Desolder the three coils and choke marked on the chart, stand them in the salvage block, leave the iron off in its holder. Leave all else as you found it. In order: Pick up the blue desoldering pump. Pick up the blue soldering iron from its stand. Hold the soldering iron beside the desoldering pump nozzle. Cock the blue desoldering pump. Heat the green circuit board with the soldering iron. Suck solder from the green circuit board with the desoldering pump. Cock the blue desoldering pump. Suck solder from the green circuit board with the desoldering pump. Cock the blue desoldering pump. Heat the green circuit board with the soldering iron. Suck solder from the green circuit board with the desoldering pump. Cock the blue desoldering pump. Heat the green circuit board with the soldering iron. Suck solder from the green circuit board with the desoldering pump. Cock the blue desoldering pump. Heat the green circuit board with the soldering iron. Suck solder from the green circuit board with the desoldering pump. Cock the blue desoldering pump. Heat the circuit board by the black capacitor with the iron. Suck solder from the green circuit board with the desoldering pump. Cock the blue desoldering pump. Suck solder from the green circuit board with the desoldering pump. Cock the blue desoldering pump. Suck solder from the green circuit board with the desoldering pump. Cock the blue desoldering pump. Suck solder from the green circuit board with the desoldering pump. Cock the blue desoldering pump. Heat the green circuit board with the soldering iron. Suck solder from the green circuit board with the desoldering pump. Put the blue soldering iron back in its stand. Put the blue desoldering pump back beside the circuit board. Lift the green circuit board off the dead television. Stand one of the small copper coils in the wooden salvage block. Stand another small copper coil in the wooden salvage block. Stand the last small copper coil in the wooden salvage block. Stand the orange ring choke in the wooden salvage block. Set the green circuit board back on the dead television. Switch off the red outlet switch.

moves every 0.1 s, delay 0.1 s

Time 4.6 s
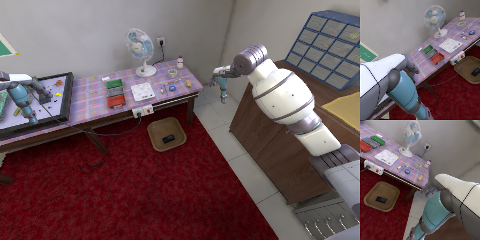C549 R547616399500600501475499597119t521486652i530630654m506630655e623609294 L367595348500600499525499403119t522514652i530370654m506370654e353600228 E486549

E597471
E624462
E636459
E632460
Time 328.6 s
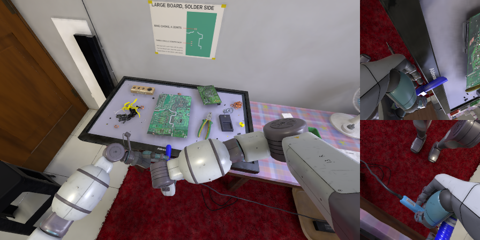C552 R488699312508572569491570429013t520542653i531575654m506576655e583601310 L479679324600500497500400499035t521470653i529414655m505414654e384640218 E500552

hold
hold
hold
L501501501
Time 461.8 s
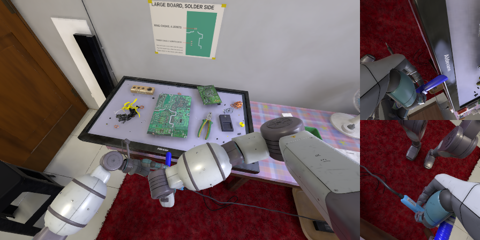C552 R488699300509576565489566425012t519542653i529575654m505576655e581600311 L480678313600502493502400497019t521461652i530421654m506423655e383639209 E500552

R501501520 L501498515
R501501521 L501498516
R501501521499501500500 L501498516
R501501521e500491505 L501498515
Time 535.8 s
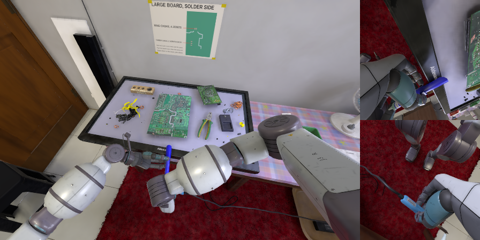C552 R490696290510576565489565425012t520542652i530574654m506576654e582599311 L479675323600500498500400499023t521465653i530419654m506424655e372631221 E500552

R527458500499500496500 L493467506504501500500
R528454511499500496500 L491469511510500500500
R529453513499501495500 L490472514516499500500
R530452513499501495500e524462509 L490474516519499500500
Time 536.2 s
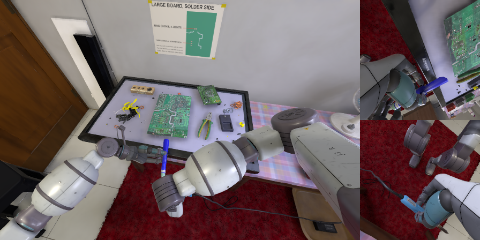C552 R500679290512576564491565424012t520542652i530574654m506576654e592588314 L476662326600501498501400490023t521465653i530419654m506424655e367627221 E500552

R529452514499501495500 L489474518520499500500
R529453516499500495500 L489474519520498500500
R528456518499500495500 L489475519520498500500
R524461524500501495500 L490476519520498500500
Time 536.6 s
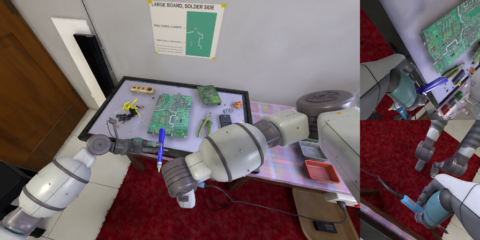C552 R512660295517576563495564423012t520542652i530574654m506575654e603572316 L471652333600502500502407463023t521465653i530419654m506424655e365626219 E500552

R519468531500501495500 L490476520520498500500
R513477542 L491478522520498500500
R509485550500500497500e508473502 L494481526519499500500
R506490555500500497500e503478503 L498485534518499500500
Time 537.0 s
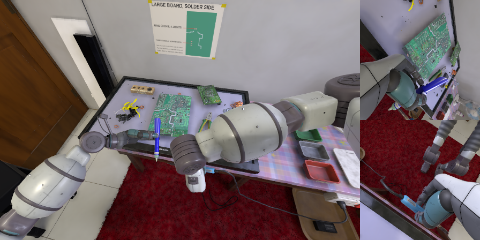C552 R519648309520576562498564423012t520542652i530574654m506575654e609560316 L468643342600503502504421439023t521465653i530419654m506424655e367627220 E500552

R505492557500500496500e499480505 L501488543518498500500
R504493558e497484504 L504492549518498500500
R504493557500500498500e495485505 L506494551518498500500
R504492557500500498500 L507495552518498500500
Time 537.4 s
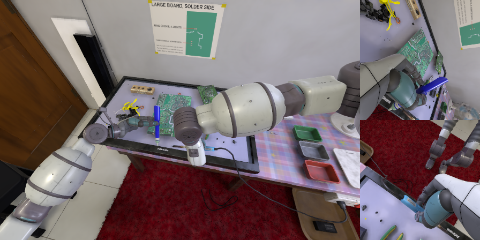C552 R521645332524575562500563423012t520542652i530574654m506575654e608553318 L468638359600503503504439421023t521465653i530419654m506424655e376633230 E500552

R504492557500500497500 L508496551518498500500
R503491557500500497500 L507495552518498500500
R503492557 L507495552518498500500
R504493557500500498500e486491508 L507495552518497501500
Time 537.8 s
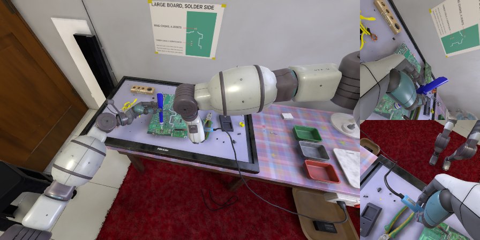C552 R523642352526575561502562422012t520542652i530575654m506575654e605551320 L471636377600502505505458409023t521465653i530419654m506424655e386637241 E500552

R505493557501500498500e483491509 L508496552517497501500
R504492556501500497500e480492510 L508496552517498500500
R503493555e479496510 L507496551517498500500t500497500i500502500m500503499
R499496552500499498500e476500510 L507500545516498501500
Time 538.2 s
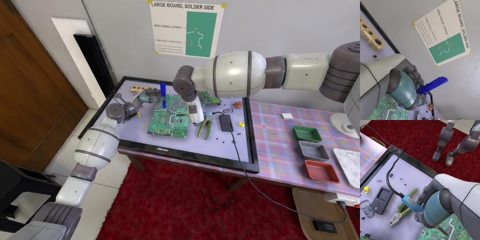C552 R525639375529575560503562422012t520542652i530575654m506575654e599548323 L473635399600501507507481402023t521465653i530419654m506424655e403640257 E500552

R495500546500499498500e473502510 L505504538513498501500
R488507535e470506510 L503512523508498500500
R481513525e471509508 L501517509
R476517518e470513507 L500514500
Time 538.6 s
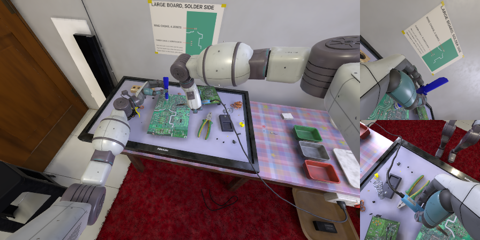C552 R522640394531575559505561421012t521542652i530575654m506575654e585550328 L476637414600500509509500400023t521465654i530419654m506425655e419639270 E500552

R476516515e471512506
R484512508
hold
Rt503529489m500490496
